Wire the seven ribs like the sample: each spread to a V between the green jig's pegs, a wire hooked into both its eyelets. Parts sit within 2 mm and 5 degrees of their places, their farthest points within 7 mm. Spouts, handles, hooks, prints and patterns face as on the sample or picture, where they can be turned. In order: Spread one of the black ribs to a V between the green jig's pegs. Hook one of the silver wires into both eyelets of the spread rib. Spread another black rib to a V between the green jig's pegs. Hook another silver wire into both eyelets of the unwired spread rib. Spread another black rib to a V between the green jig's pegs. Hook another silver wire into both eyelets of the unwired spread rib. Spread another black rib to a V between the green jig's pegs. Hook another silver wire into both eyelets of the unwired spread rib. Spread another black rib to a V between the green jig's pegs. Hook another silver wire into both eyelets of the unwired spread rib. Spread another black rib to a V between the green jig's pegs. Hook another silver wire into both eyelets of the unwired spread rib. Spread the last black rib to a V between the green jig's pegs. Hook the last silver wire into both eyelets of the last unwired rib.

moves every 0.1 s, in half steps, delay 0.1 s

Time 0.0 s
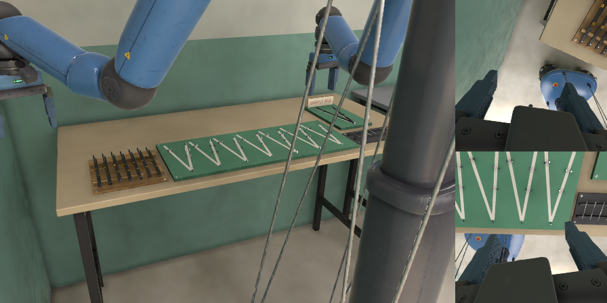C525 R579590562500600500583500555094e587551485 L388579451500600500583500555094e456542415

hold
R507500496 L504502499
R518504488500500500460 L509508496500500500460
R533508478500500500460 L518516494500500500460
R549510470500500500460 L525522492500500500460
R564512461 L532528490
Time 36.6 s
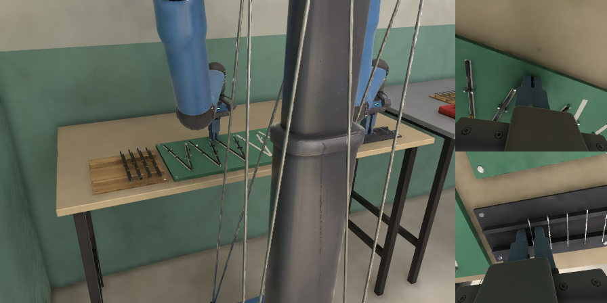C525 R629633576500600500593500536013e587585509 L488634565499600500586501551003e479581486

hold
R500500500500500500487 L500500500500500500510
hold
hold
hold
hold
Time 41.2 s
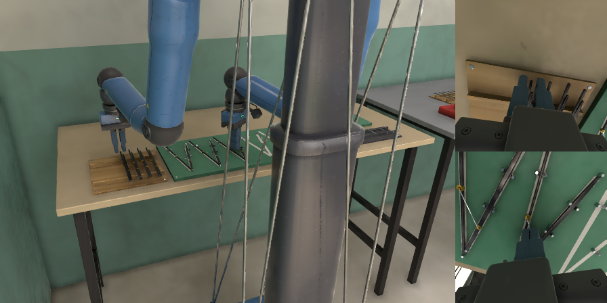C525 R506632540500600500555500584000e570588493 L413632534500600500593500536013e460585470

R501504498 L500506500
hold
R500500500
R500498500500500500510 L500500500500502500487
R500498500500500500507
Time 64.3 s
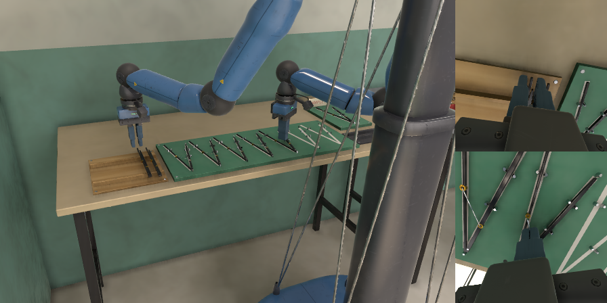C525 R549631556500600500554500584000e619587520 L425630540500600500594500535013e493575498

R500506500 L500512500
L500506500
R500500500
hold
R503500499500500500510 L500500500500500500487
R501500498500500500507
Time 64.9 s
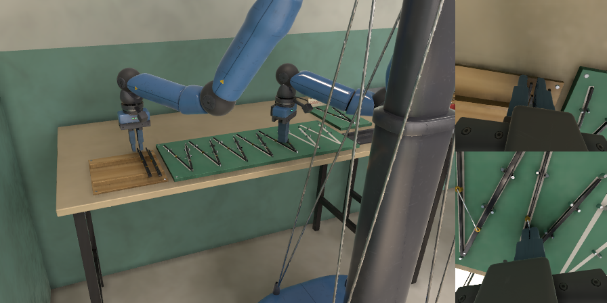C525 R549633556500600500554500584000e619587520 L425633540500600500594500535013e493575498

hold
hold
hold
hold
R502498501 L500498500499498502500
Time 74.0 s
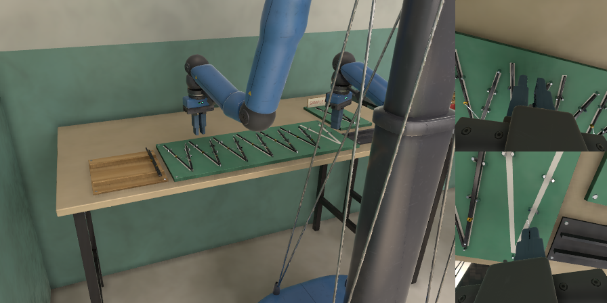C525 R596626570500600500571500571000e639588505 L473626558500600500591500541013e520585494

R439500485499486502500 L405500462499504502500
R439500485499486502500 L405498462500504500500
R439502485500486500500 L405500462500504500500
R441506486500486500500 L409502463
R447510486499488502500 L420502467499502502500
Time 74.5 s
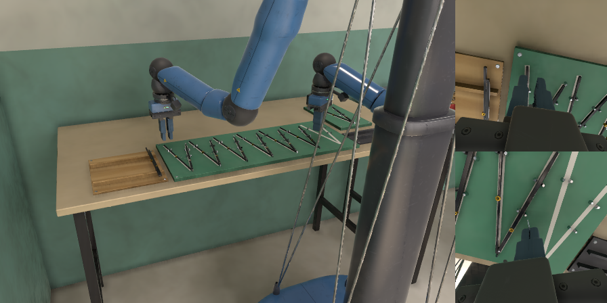C525 R579627566501600500561499579000e635588512 L447627547501600500593499538013e508582496

R457510490499490502500 L433502472
R471508493499492502500 L452502480499502502500
R482506495 L470500489
R493502497500498500500 L487498495
R498500499
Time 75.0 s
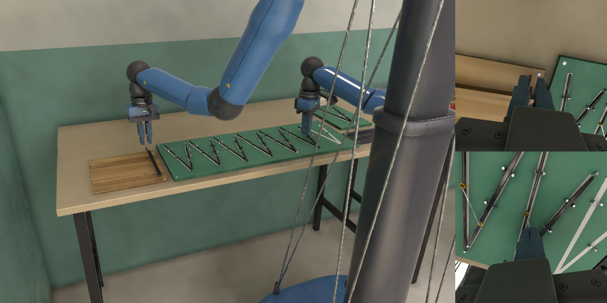C525 R570629564500600500555500584000e631588515 L432627541500600500593500536013e499578497

L500500500
hold
R500500500 L500502500
R500508500 L502510501500502500500
R500516500 L502520501
R500514500 L500522500
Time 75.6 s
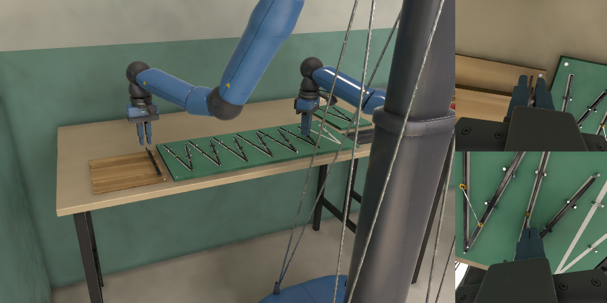C525 R570630564500600500554500584000e631588515 L432628541500600500593500536013e499578497

R500510500 L500518500
R500508500 L500512500
L500506500
L500502500
L500500500
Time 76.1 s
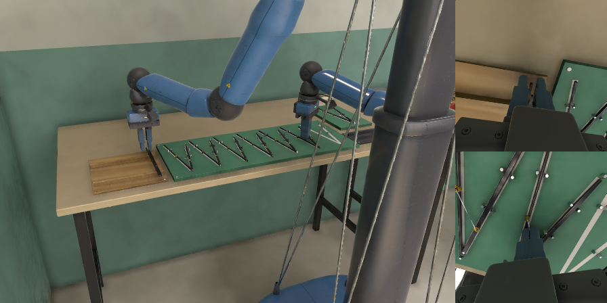C525 R570633564500600500554500584000e631588515 L432633541500600500594500535013e499578497

R500500500500502500510 L500500500502500501487
R500500500500502500507
L500498500500500500500
L500498500
hold
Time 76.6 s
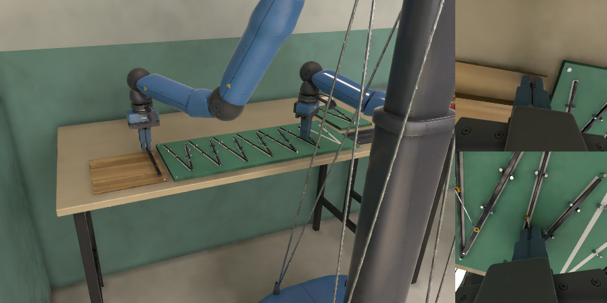C525 R570633564500600500555500583004e631588515 L432633541500600500594500535004e499578497

hold
R500498500
R501490498 L497502497499498504500
R503480499500500500509 L491502495498494506500
R510476502 L478502490498486506500
R518476505500504500500 L466502483500478504500
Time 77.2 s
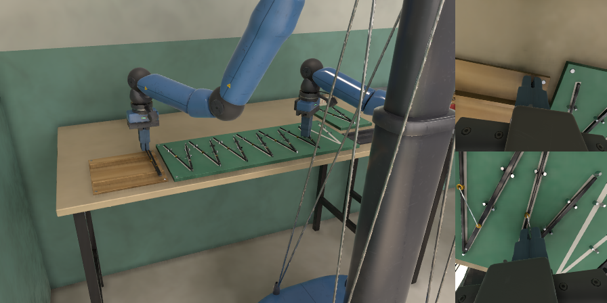C525 R570630564500600500555500583004e631588515 L431633541497600499592503539003e499578497

R525482507500506500500 L461502479501474503500
R531488508500508500500 L464500478499474502500
R538494508500508500500 L477490487501484503500
R541498509500508500500 L499482497
R545500511500510500500 L521476508
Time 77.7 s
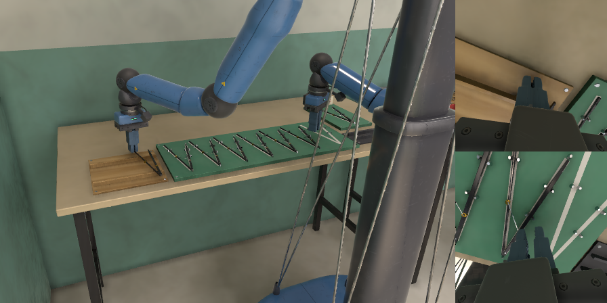C525 R578626566500600500560500580013e634588513 L423631536495600499583504556003e494576497

R545500511500510500500 L539474517498502499500
R543500510500510500500 L559480525
R543500512501510498500 L576486531499504502500
R543500512501508498500 L589494536
R543498510500508500500 L596498539499504502500
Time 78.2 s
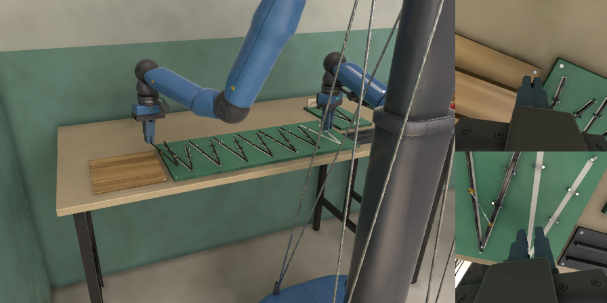C525 R591626569500600500568500574013e637588508 L438626542494600498584506554003e503580496

R543498510500510500500 L598500540499504502500
R543500510501510498500 L598500542
R543500510501510498500 L598500542500504500500
R541500509500510500500 L598500542499504502500
R541500509500508500500 L598500540499504502500
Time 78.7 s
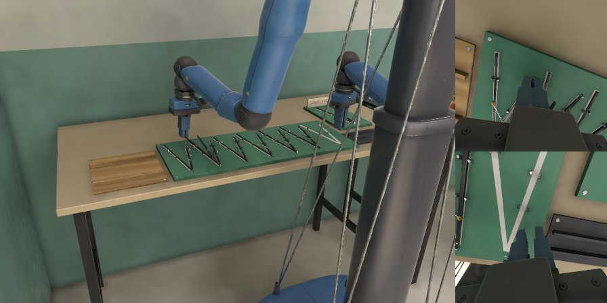C525 R604626572500600500575501566013e639588503 L468626555491600498586509550003e519585493

R543500510500508500500 L598500540500504500500
R543500510501510498500 L598500542500504500500
R543500510501510498500 L598500542499504502500
R543500512500510500500 L596500541
R543500512500510500500 L598500542500504500500
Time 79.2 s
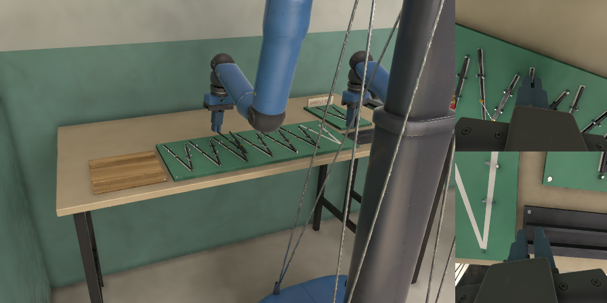C525 R616626575499600500580501559013e637588501 L495626566489599497587511548003e527586494

R541498509501508498500 L598500542500504500500
R541498509501508498500 L598500542500504500500
R543500510500510500500 L598498542499504502500
R543500512500510500500 L598498542499504502500
R543500512500510500500 L598500542500504500500
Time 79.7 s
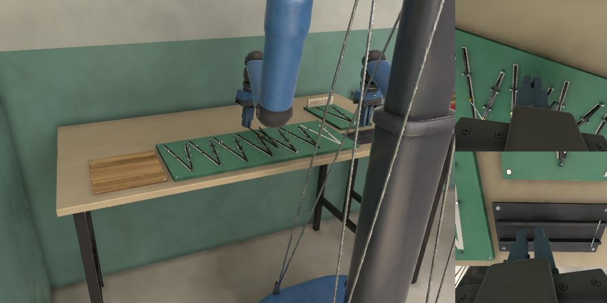C525 R628626578499600500585501552013e635588502 L523626578487599497589513544003e533584501

R543500510500510500500 L598500542500504500500
R543500510501508498500 L598500542499504502500
R541500509501508498500 L598498542
R541498509500510500500 L598498542500504500500
R543498510500510500500 L598500540500504500500
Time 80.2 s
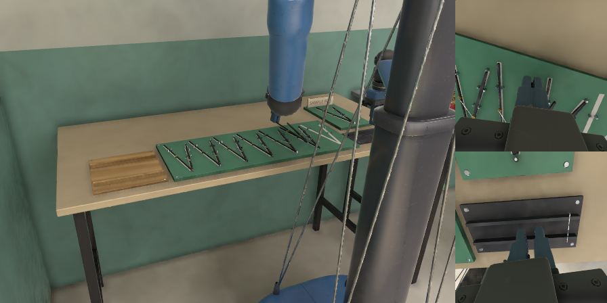C525 R639626581500600500589500545013e634588503 L548626588485599497590515541003e540580511

R543502510501510498500 L598500540501504503500
R541506511501508498500 L594502540
R537506510500508500500 L585502537500504500500
R531506508500508500500 L570504529
R522506504 L548504520500502500500
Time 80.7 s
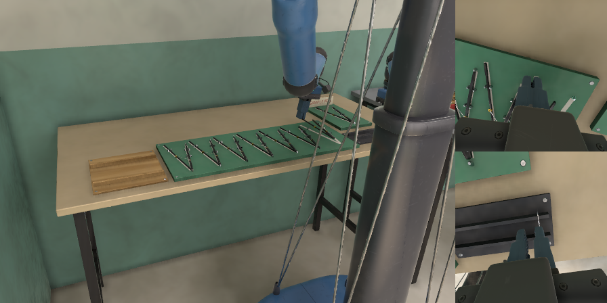C525 R650628584499600500593501537013e633588508 L573627599483598497591517538003e553570525

R512504502501502498500 L530502511
R504500501 L515500506
hold
hold
R500500500
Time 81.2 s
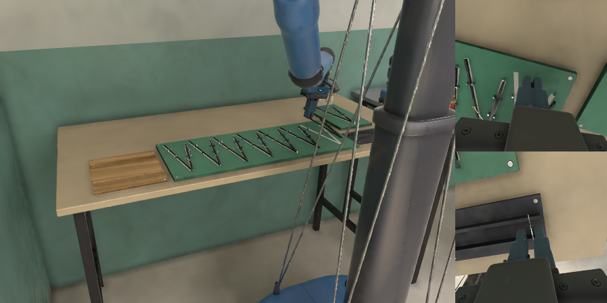C525 R652628584500600500593500536013e633588509 L579627601483598497591517538003e558565530

hold
R500506500 L500506496
R500510500 L498514493500498500500
R500512500 L498518495
R500510500 L496516499
R500510500 L491508496502494501500
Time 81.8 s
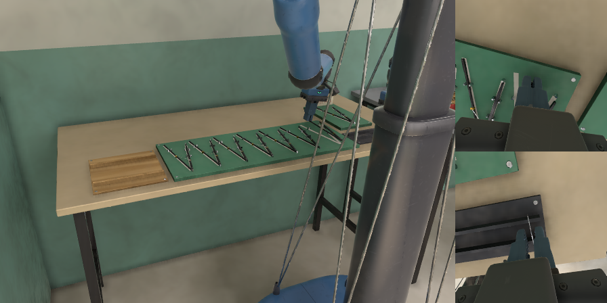C525 R652630585500600500593500536013e633588509 L579630600483598497591517538003e557566529

R500508500 L482500491502486501500
R500506500 L473496486502482501500
R498506499 L472496485503484497500
R498504499 L482506491505490487500
R501502498 L493516497505496476500
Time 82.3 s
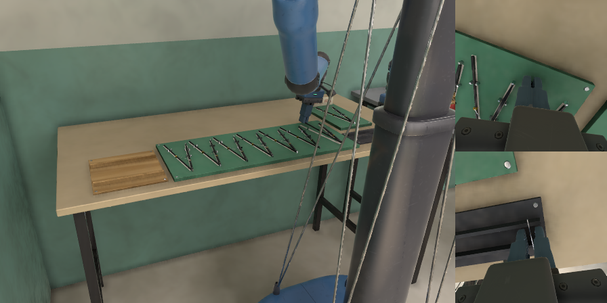C525 R652633585500600500593500536013e633588508 L574631598484599497586516549003e554570525

R500502500 L498516499504500478500
R500502500 L500510500504500484500
L500504500
hold
hold
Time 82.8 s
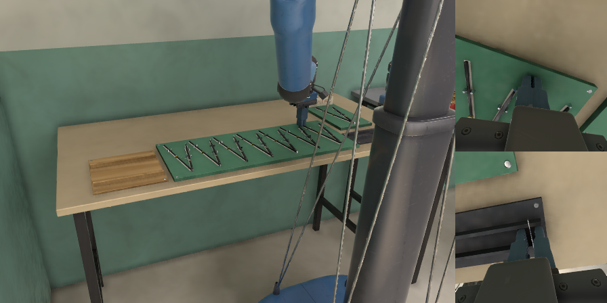C525 R652633585500600500593500536013e633588508 L573634597500600500586500551003e549574521

R500500500499500502487 L500500500500500500510
hold
R500500500500500500500
hold
hold
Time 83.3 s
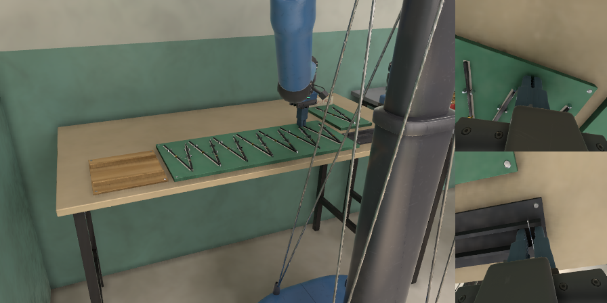C525 R652633585500600500593500536011e633588508 L573634597500600500586500551007e549574521

hold
R500494500 L501492498
R498484499 L499476497
R492476499500498500500 L490464494500500500537
R481474495500494500500 L473460486500502500500
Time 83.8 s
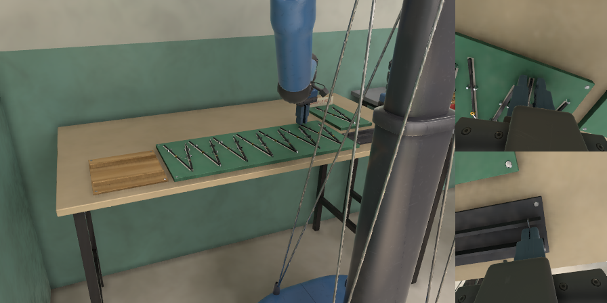C525 R652631585500600500593500536000e633588508 L572630597500600500586500551020e548574521

R467476492500490500500 L456464475
R452482490500486500500 L441474465500504500500
R442488489500482500500 L427484457500506500500
R437494487500482500500 L420494452
R435498486500482500500 L417500449498504499500
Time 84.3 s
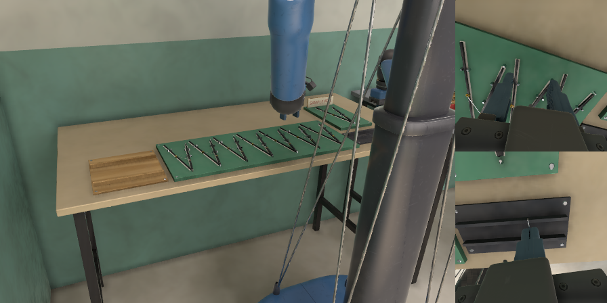C525 R638626582500600500587500549000e634588504 L554623587500600501588499548050e540581509

R435500486499480502500 L415500448497506501500
R435500486499480502500 L414500450499506502500
R433500485500480500500 L416500451499506502500
R432500487500480500500 L417500449499506502500
R434500488499480502500 L414500450500506500500
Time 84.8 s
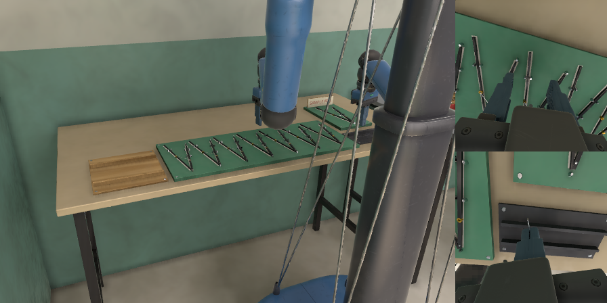C525 R621626578501600500578499563000e636588502 L533623574500600500590500543050e534585498

R435500486499480502500 L414500450500504500500
R433500485499480502500 L416500451499504502500
R434502488499482502500 L416500451499506502500
R434504488499480502500 L414500450499506502500
R439508487500482500500 L421500455499504502500
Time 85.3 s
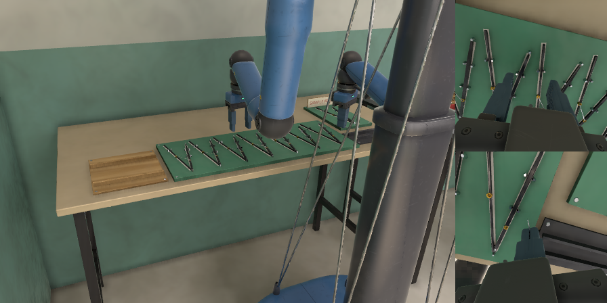C525 R603627575500600500564500577000e638588505 L509623560500600501592500538050e530587487

R447510488500484500500 L434502460500504500500
R460508491499488502500 L449500470500504500500
R474506494499492502500 L463500479
R485504499 L479500488
R494502500
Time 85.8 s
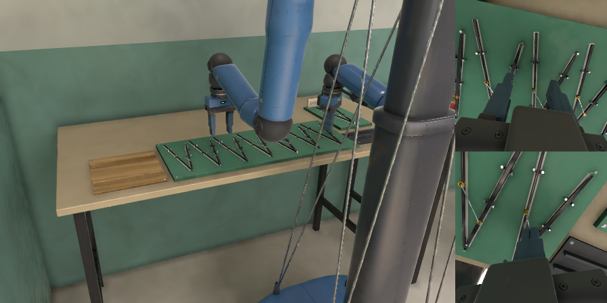C525 R591629572500600500555500584000e637588509 L494623551500600501593499536050e529588483

hold
hold
hold
R500508500
R500516500502500501500
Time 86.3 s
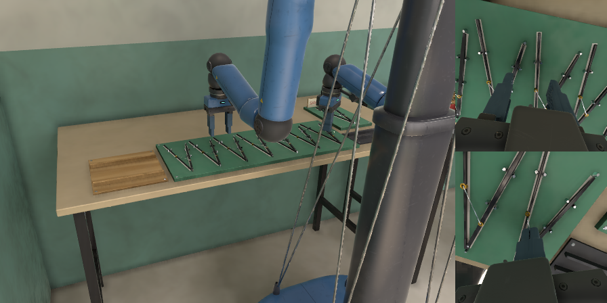C525 R591629572500600500555500584000e637588509 L494623551500600501593500536050e529588482

R500516500
R500512500
hold
R500502500500500500510
R500502500500500500507
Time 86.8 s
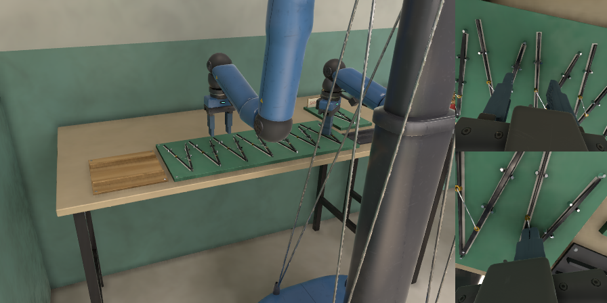C525 R591633572500600500555500584000e637588508 L494623551500600501593500536050e529588482

hold
hold
hold
hold
R500496500
R501478498
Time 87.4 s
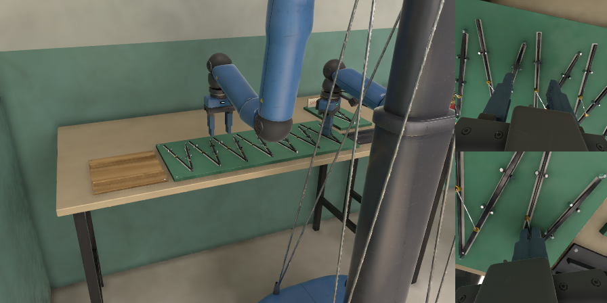C525 R591633572500600500555500584004e637588508 L494623551500600501593500536050e529588482

R503460499500500500540
R503460497500500500540
R505468498500500500540
R505478498498500499540
R503490497500500500540
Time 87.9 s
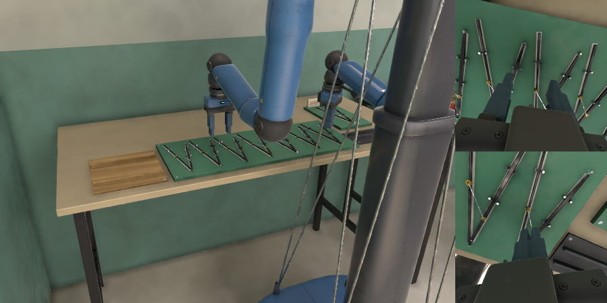C525 R591625572499600501555500584005e637588509 L494623551500600501593500536050e529588482

R503498499500500500530
hold
hold
hold
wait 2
R500496500 L500494500
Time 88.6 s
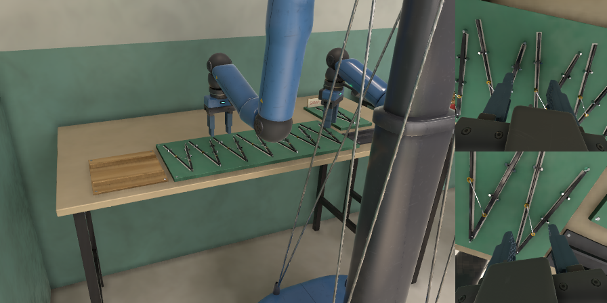C525 R592623571500600500555500584049e637588509 L494623551500600501593500536050e529588482

R501484498e500484500 L500484500e499484502
R500468500e500466500 L500468500e500466500
R500456500e500458500 L500456500e499458502
R501448498e499460504 L500448500e499458504
R501452498e499460502 L500452500e499460504
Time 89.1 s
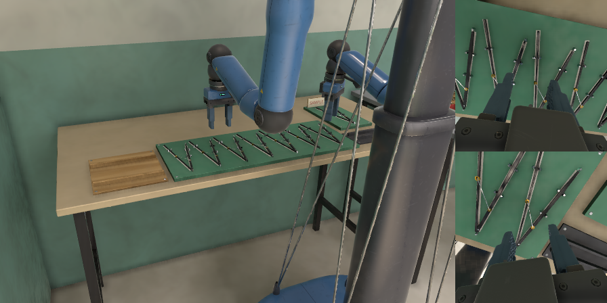C525 R592615571500600500555500584049e636582509 L494615551500600501593500536050e529582483

R500460500e499460502 L500460500e499460502
R500462500e500460500 L500462500e500460500
R500460500e500460500 L500460500e500460500
R500462500e500460500 L501462498e500460500
R500472500e501460496 L501470498e501460496
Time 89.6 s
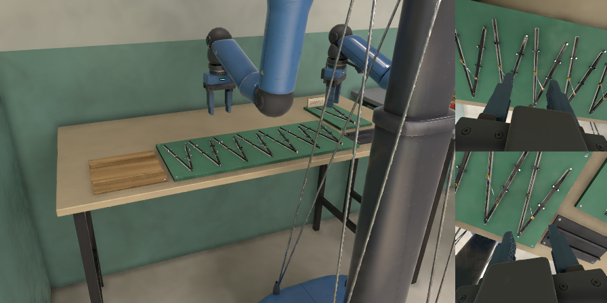C525 R592602571500600500555500584049e636569509 L494602551500600501593500536050e529568483

R500486500e503474497 Le501474498
L500498500
hold
hold
hold
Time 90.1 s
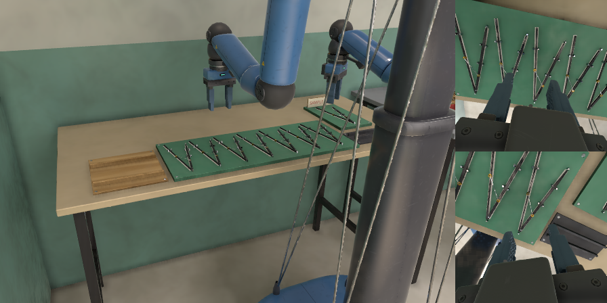C525 R592601571500600500555500584049e637566509 L494601551500600501593500536050e529565482

hold
hold
hold
hold
hold
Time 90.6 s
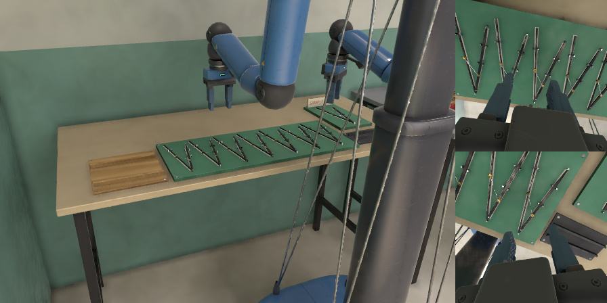C525 R592601571500600500555500584049e637566509 L494601551500600501593500536050e529565482

hold
hold
hold
hold
hold
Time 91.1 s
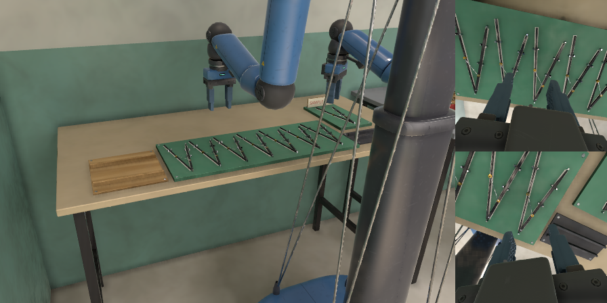C525 R592601571500600500555500584049e637566509 L494601551500600501593500536050e529565482

done
